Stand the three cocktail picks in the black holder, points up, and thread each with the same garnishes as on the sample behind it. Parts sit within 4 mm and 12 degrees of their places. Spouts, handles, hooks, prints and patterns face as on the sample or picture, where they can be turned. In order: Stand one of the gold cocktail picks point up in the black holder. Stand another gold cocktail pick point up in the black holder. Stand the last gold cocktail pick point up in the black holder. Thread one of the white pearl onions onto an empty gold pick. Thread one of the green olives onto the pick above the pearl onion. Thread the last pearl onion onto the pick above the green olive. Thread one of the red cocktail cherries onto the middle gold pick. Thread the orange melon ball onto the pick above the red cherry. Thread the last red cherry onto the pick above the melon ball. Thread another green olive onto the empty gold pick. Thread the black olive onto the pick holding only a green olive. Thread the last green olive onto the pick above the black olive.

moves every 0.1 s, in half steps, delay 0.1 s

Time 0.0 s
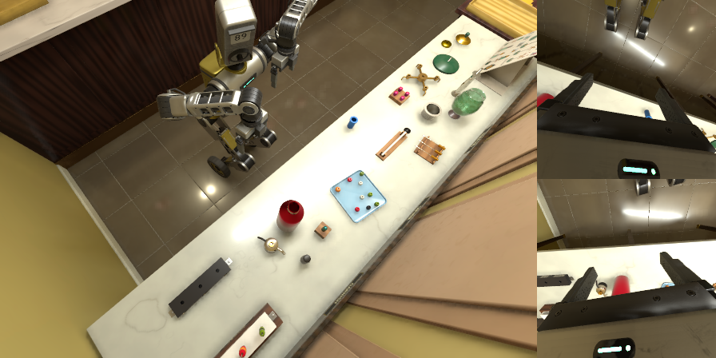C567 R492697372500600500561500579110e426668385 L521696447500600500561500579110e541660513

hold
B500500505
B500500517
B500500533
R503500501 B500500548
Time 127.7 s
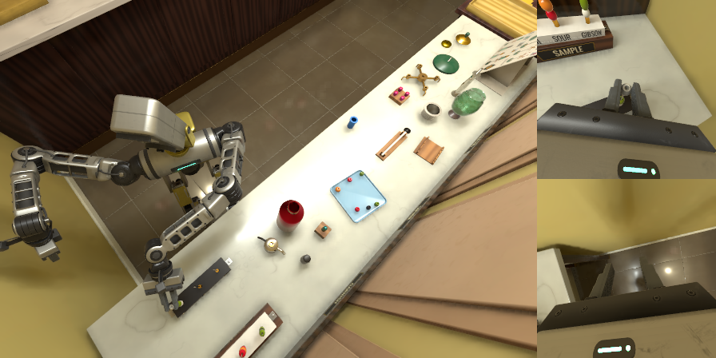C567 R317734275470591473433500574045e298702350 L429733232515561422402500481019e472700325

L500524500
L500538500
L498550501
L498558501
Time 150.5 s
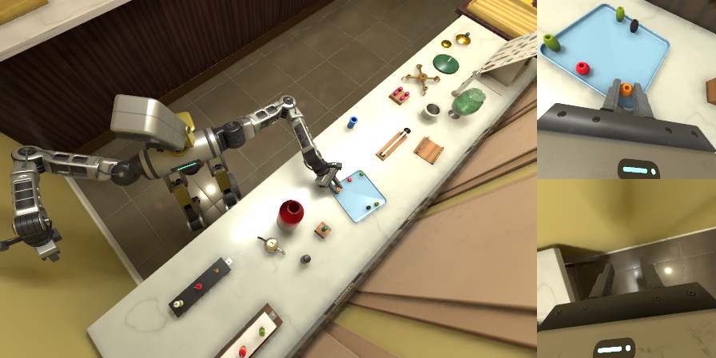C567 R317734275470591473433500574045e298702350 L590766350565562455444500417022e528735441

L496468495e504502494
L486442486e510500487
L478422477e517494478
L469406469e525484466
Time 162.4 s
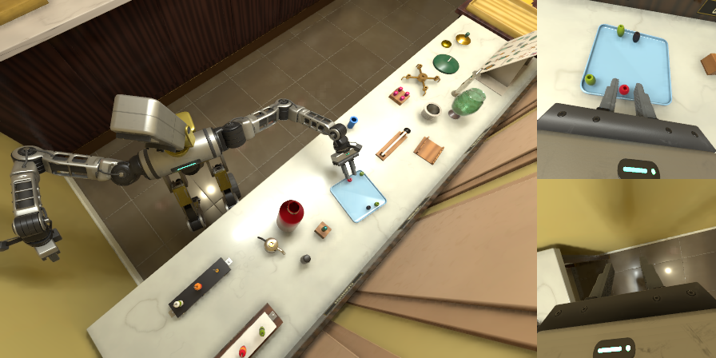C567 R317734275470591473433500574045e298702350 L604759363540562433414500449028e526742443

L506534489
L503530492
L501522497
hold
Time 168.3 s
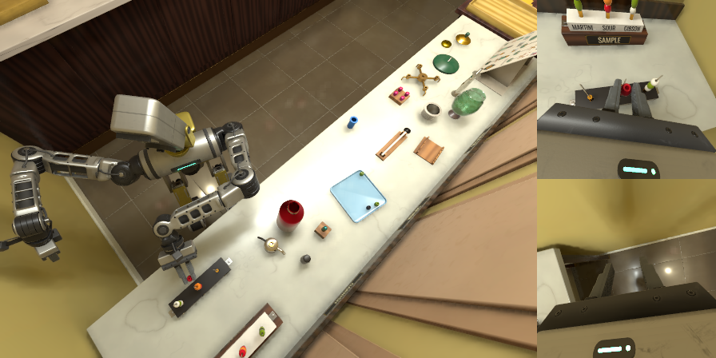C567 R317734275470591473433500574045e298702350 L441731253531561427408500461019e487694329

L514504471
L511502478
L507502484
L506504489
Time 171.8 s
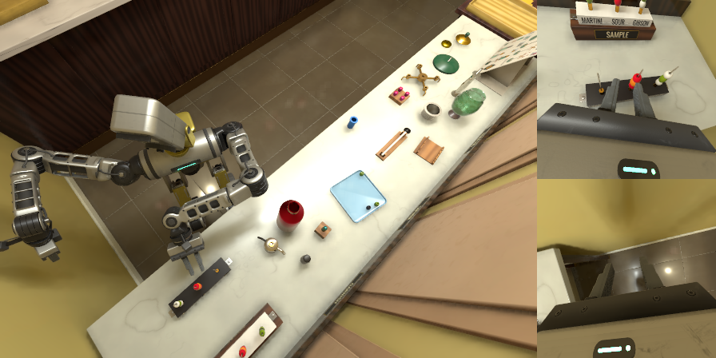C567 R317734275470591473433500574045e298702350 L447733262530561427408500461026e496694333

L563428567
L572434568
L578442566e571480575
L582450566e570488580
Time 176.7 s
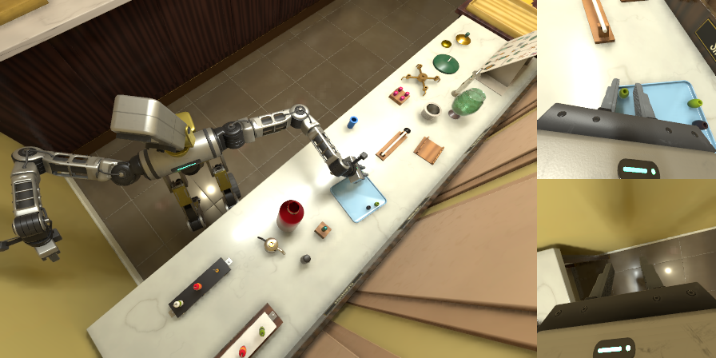C567 R317734275470591473433500574045e298703350 L621759371576562521527500404026e541725421

L500526500
L500524500
L500514500
hold
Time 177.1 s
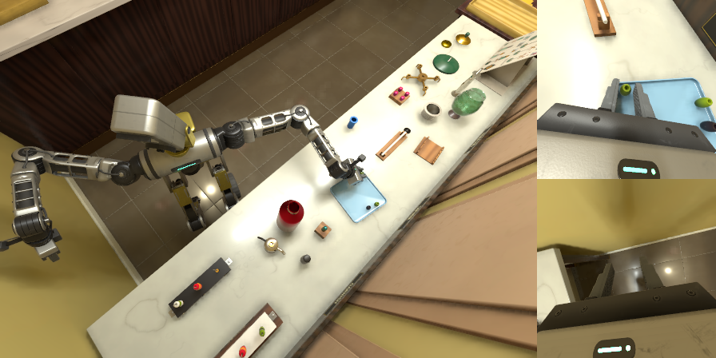C567 R317734275470591473433500574045e298703350 L621764371576562521527500404026e541725421

hold
L500500500500500500489
hold
hold
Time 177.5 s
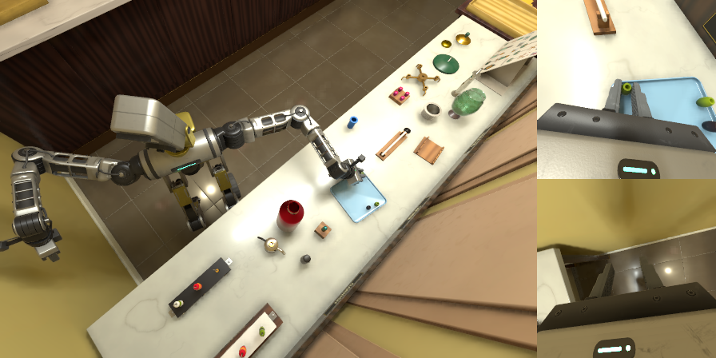C567 R317734275470591473433500574045e298703350 L621764371576562521527500404018e541725421

hold
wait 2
L500486500
L499468496
L490442487501504502500
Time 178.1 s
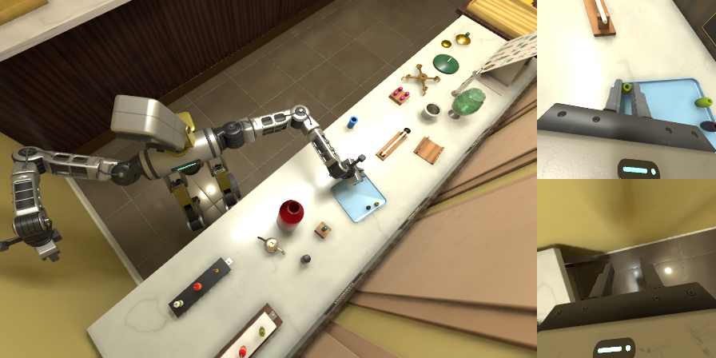C567 R317734275470591473433500574045e298703350 L621763371576562521527500404017e541725421

L477422475499512503500
L461412462500520504500
L449412453501528508500
L440414446501532508500
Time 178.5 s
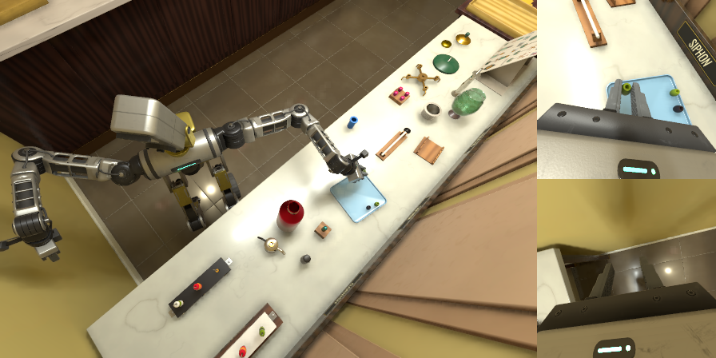C567 R317734275470591473433500574045e298703350 L613744364576565511513501401017e541724421

L433420445500534506500
L426426443500536506500
L423430442500536506500
L420434439500534504500
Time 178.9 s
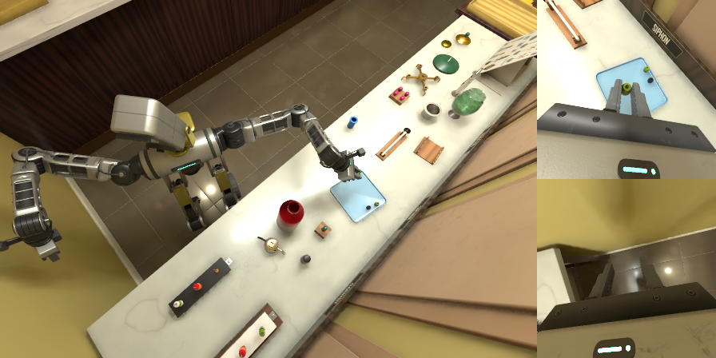C567 R317734275470591473433500574045e298703350 L599729353573568494490501400017e541723420

L417438438499534503500e504474477
L415442439499534503500
L413444438499534503500
L410450437498534501500
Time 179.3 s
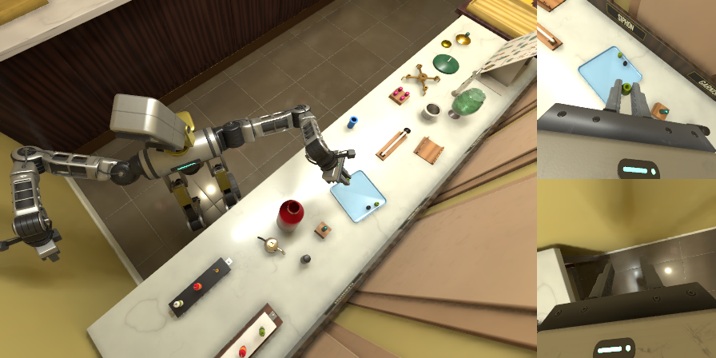C567 R317734275470591473433500574045e298702350 L579715339567569473463500407017e542716414

L408450437497532499500
L406454436497530499500e502464461
L403460435497530499500e499460464
L404464437497528497500
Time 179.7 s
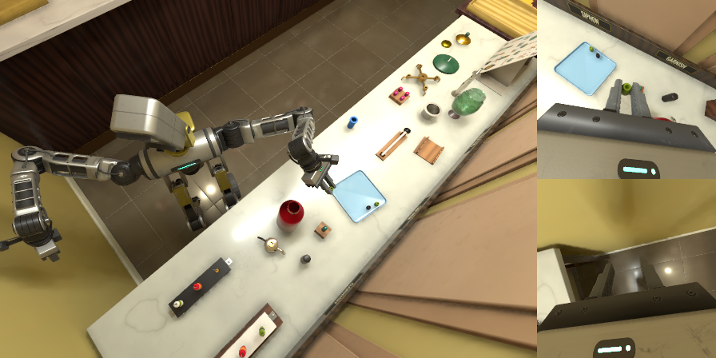C567 R317734275470591473433500574045e298702350 L561706327561568459445499417017e543711408

L402468438497528497500
L401472436497526497500
L401476436497524497500
L400484437496522495500e486460443
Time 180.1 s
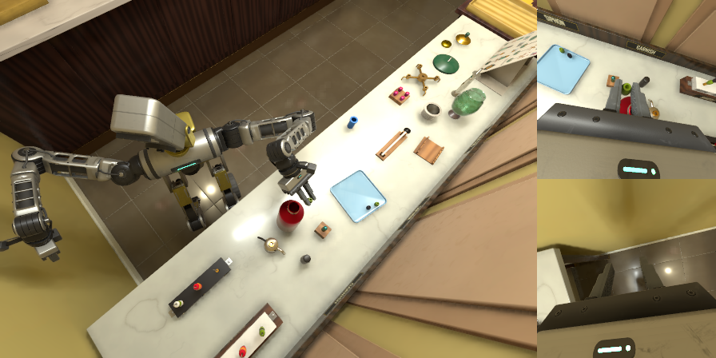C567 R317734275470591473433500574045e298703350 L538699312552565445428499430017e541701394

L398488437496520495500e482460443
L396494438497518497500e477462436
L398500437497514499500e472464429
L398506439497510499500
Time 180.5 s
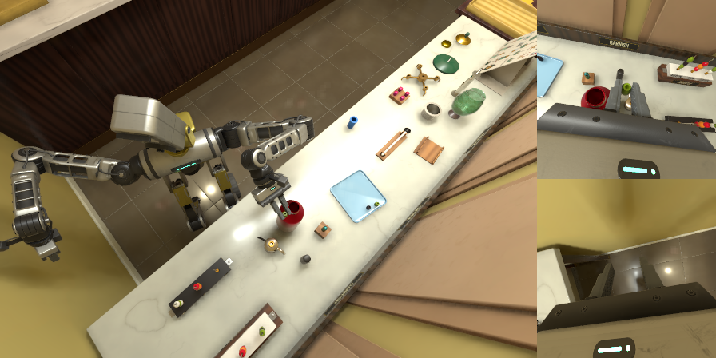C567 R317734275470591473433500574045e298703350 L518697301547563438420500439017e538695384

L399514441497506499500
L402522442499504498500
L402528444500502500500
L404536448
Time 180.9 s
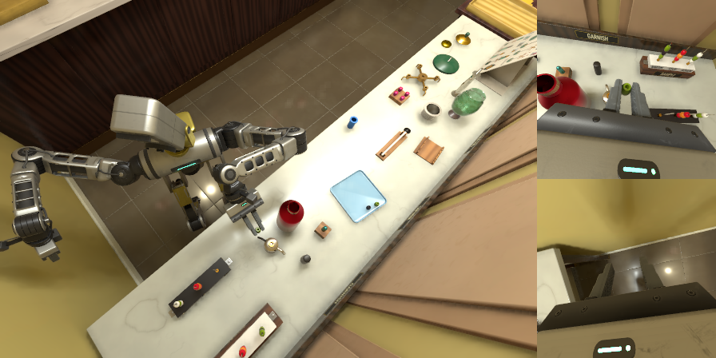C567 R317734275470591473433500574045e298702350 L497701288545562436418500443017e529688367

L407542449e439488427
L409552450e436494431
L412558451
L418562455
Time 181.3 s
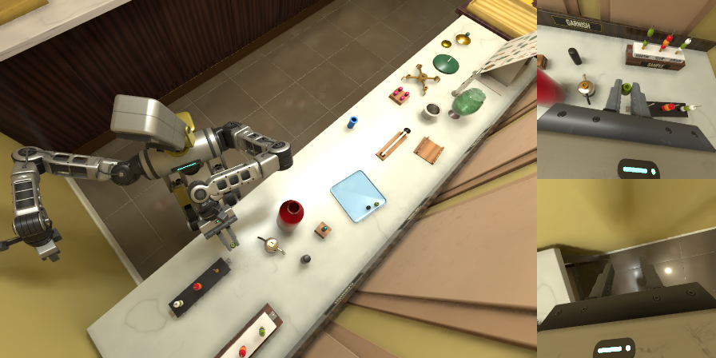C567 R317734275470591473433500574045e298703350 L477711278545562436418500443017e516685351

L424564461
L433564466
L441560470
L457546478
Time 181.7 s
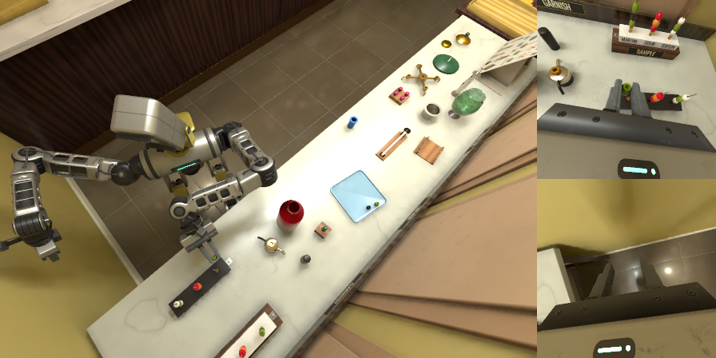C567 R317734275470591473433500574045e298703350 L461724270545562436418500443017e502689338

L471530486
L486514493
hold
hold
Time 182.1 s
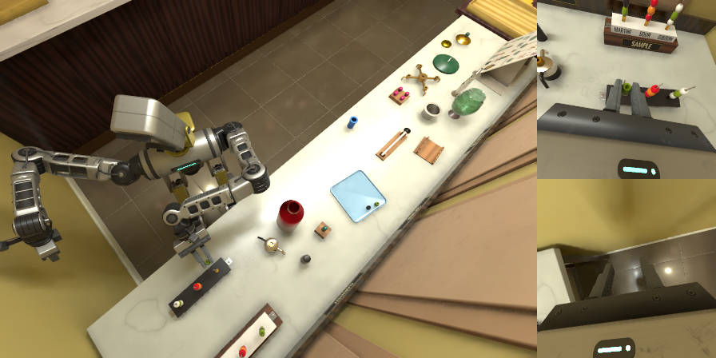C567 R317734275470591473433500574045e298703350 L456730267545562435418500443017e496692333

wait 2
L512500487
L523502471
L523506471
L516506481
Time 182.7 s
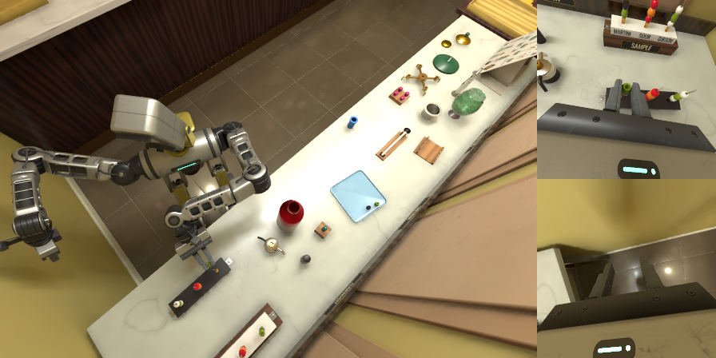C567 R317734275470591473433500574045e298703350 L459730263545562435418500443017e497694333

L509506490
L504506494
L501508497
L500508500
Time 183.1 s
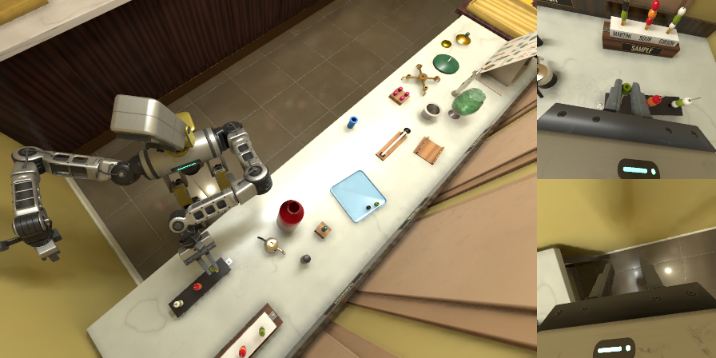C567 R317734275470591473433500574045e298703350 L460731261545562435418500443017e498695333

L498510501
L500512500
L500512500
L500514500
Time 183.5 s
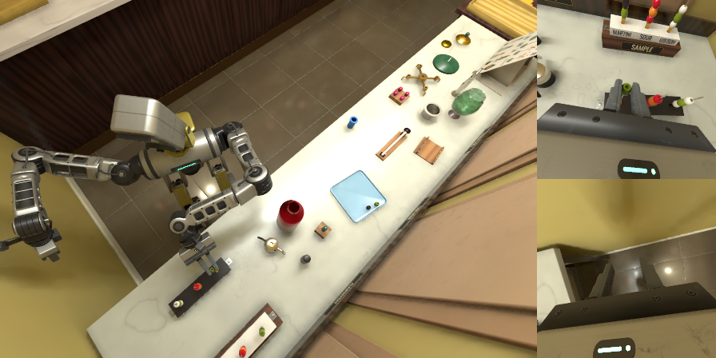C567 R317734275470591473433500574045e298703350 L460733261545561435418500443017e498695333

hold
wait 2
L500506500
L500504500503500501510
hold
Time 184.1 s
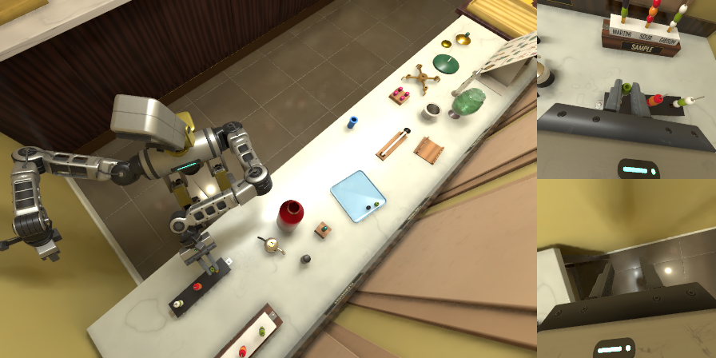C567 R317734275470591473433500574045e298703350 L460733261545561435418499443017e498696333

L502500499
hold
L500498500499500498500
L502496499491500493500
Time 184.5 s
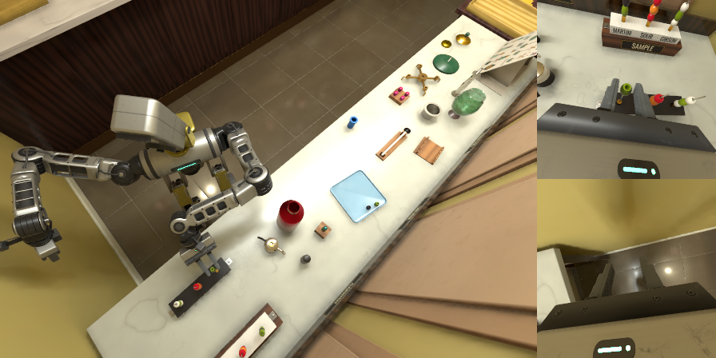C567 R317734275470591473433500574045e298703350 L460734261545562435418500443027e498696333

L501490497479500485500
L503484497466500475500
L502478495455500468500
L500476496450500466500e461474498
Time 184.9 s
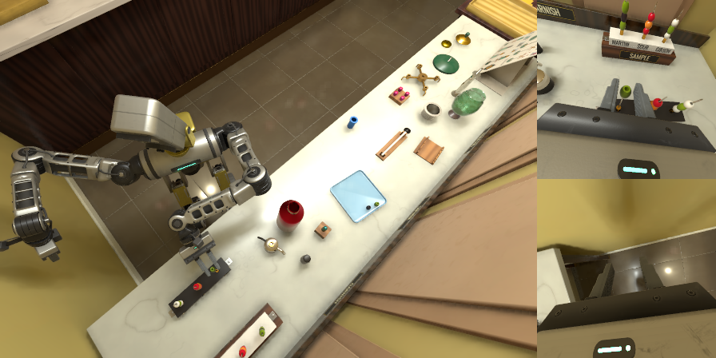C567 R317734275470591473433500574045e298703350 L461731260552542426418500443027e495694332

L499478498453500467500e441458502
L498480501461500472500e441460504
L499486503473500481481e459480499
L501492502487500488500
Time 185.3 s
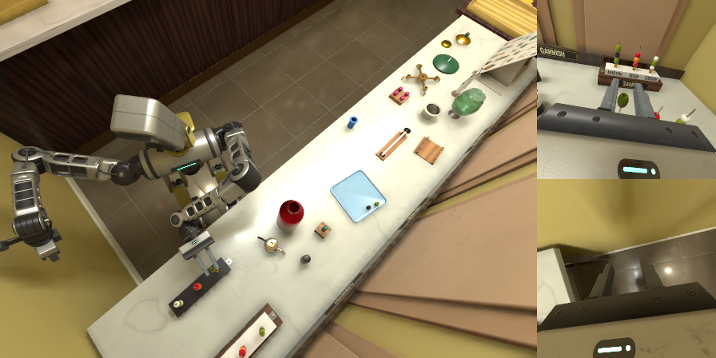C567 R317734275470591473433500574045e298703350 L461727260557508418418500443027e486688333

L500498500496500495500
hold
L500502500
L500508500
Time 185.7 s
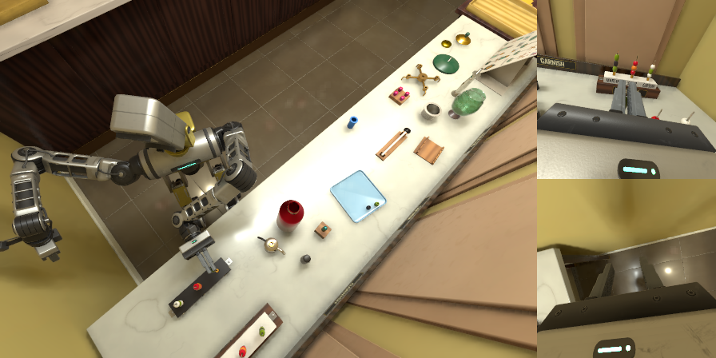C567 R317734275470591473433500574045e298702350 L461726260557500418418500443006e484687332

L502516499
L502522499
L500522500
L498538501
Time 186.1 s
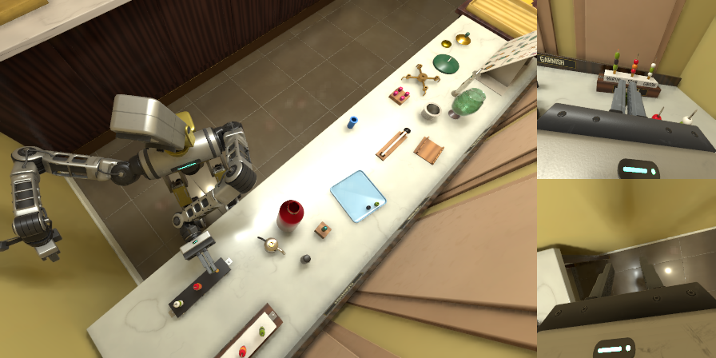C567 R317734275470591472433500574045e298702350 L461728260557499418418500443006e483689331

L500550500
L500558500
L500558500
L500558500
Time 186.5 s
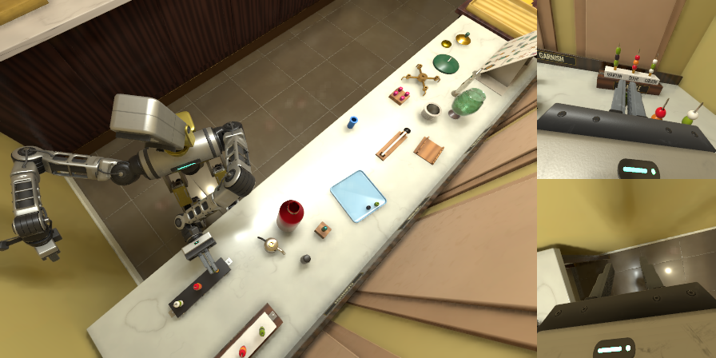C567 R317734275470591472433500574045e298702350 L461735260557498418418500443006e482693329

L500558500
L498558501
L498556501e487528488
L500550500
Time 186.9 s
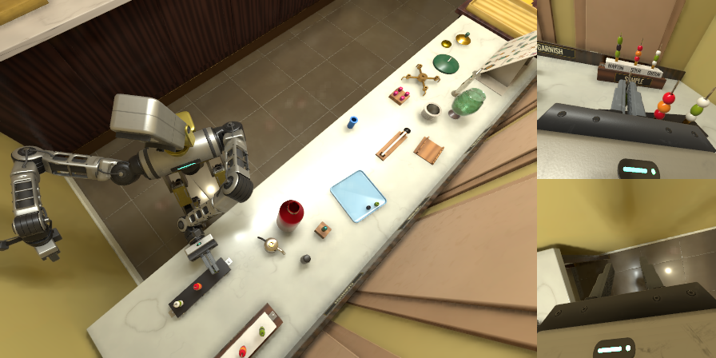C567 R317734275470591472433500574045e298702350 L461745260557498418418500443006e480700326

L498542501
L498530501
hold
L500518500
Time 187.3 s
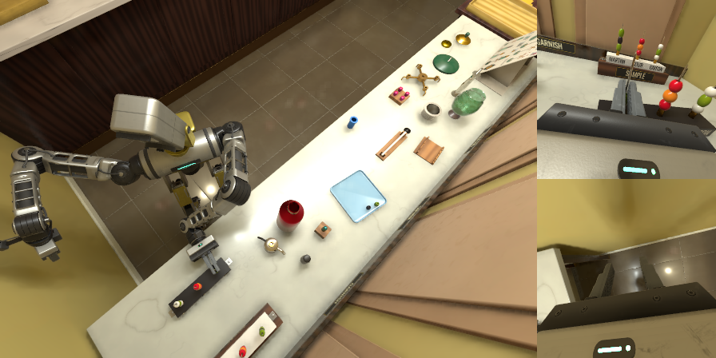C567 R317734275470591472433500574045e298702350 L461750260557497418418500443006e479702325

hold
hold
L500512500
L500508500
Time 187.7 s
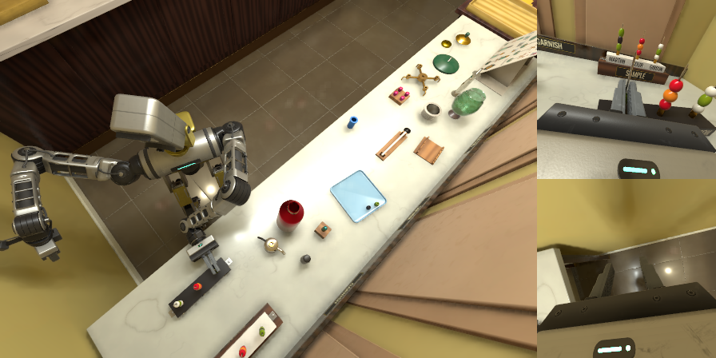C567 R317734275470591472433500574045e298702350 L461750260557497418418500443006e479702325

L500504500
L498500501503500503508
hold
L500500500
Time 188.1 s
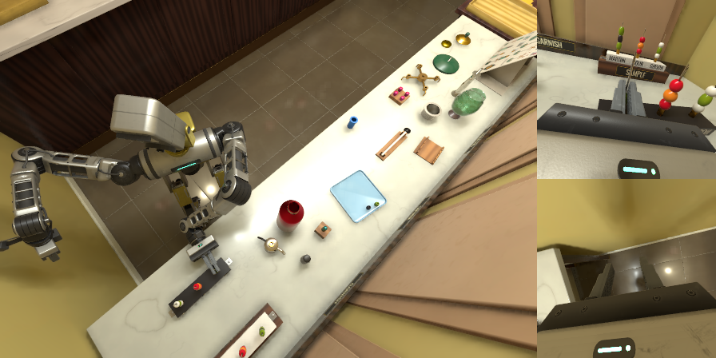C567 R317734275470591473433500574045e298703350 L461750260557499418418500443013e479702325

hold
L499500503
L493498509503500501500
L485496521505500502500
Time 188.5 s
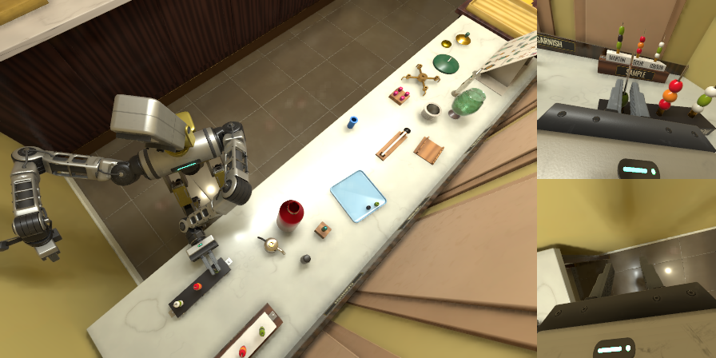C567 R317734275470591473433500574045e298702350 L460749261557500418418500443014e480702325

L475492536515500511500
L470488544527500519500
L471488542538500526500
L475490536542500531512
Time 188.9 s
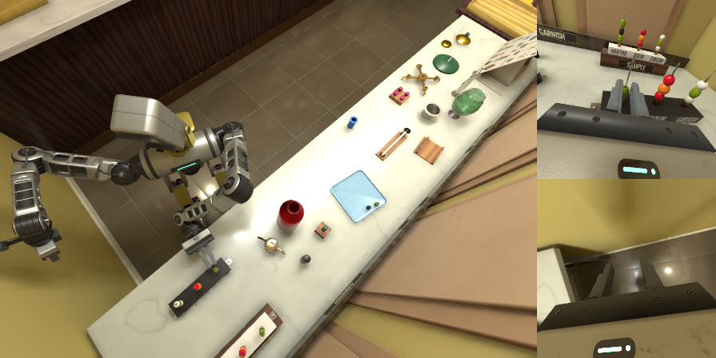C567 R317734275470591473433500574045e298702350 L456748267556514418418500443014e482698327

L481488533542500531500
L489482532542500529500
L506474532534500525500
L524466529524500518500e554478532
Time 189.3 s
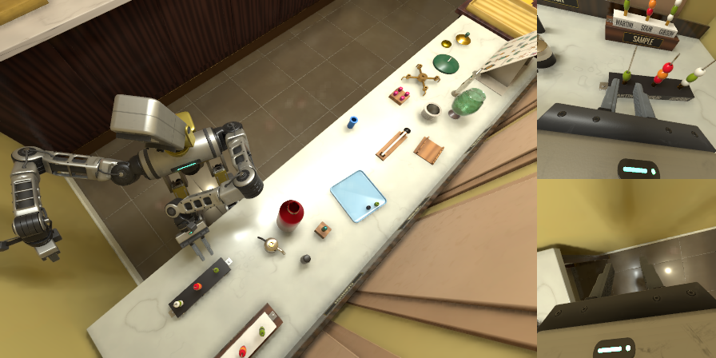C567 R317734275470591473433500574045e298702350 L452744276548553430418500443026e494694332

L552454527514500509500
L572442525
L586438526
L588436527
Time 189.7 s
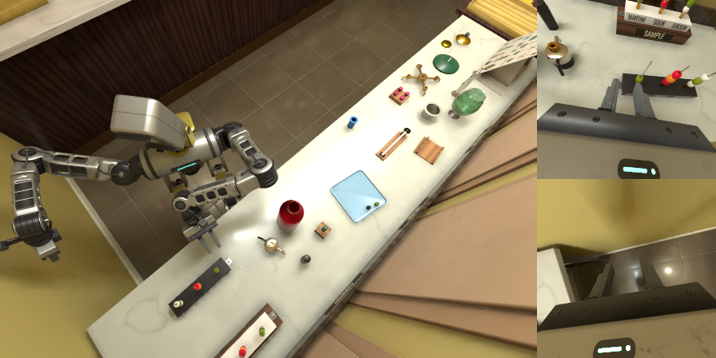C567 R317734275470591473433500574045e298703350 L462735281544562435418500443026e505690339

L587436530
L589438529
L589440529e560496581
L592442530e555500584
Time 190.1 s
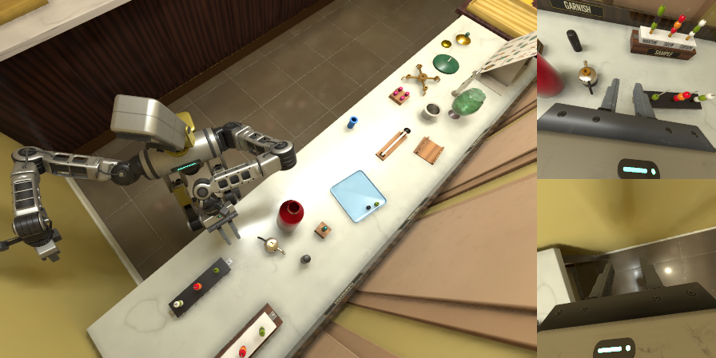C567 R317734275470591473433500574045e298703350 L480722287544562435418500443026e521687355

L591444533
L593450534500498500500
L596454535500496500500
L598458536500494500500
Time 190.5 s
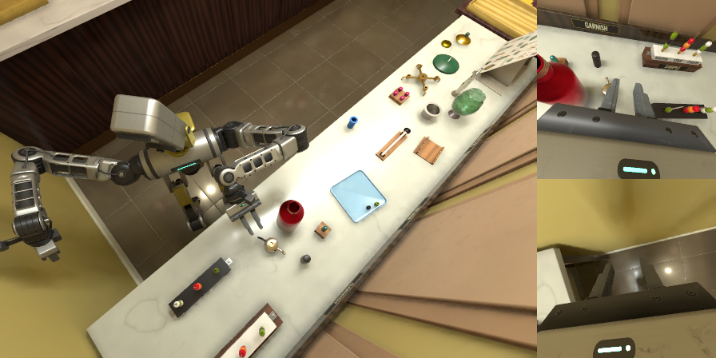C567 R317734275470591473433500574045e298703350 L503709294545562435418500443026e534691376

L601466537500490500500
L605472538500484500500e520520561
L606480540502482499500
L606490540502480499500
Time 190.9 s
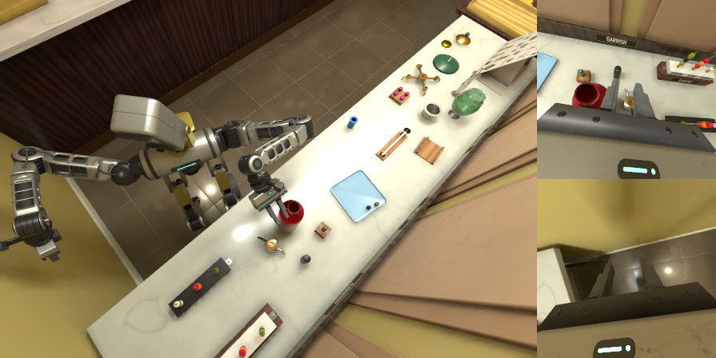C567 R317734275470591473433500574045e298703350 L524702302550562439423500436026e539696389

L608502539500478500500
L608512539500476500500
L606522540500476500500
L605530538500478500500
